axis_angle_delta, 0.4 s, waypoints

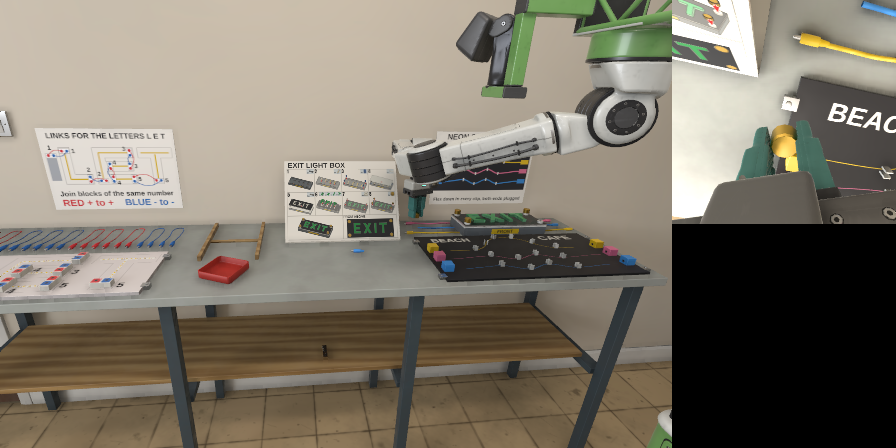R 803 227 115, -1 0 -100, 41 -91 -1, 24. Base. Camera -380 633 537, 93 -10 -36, -10 -100 2

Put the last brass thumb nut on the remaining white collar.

position: 1.7 -15.0 0.0; rotation: -0.01 -0.01 1.00 23.6; gripper: 0.0
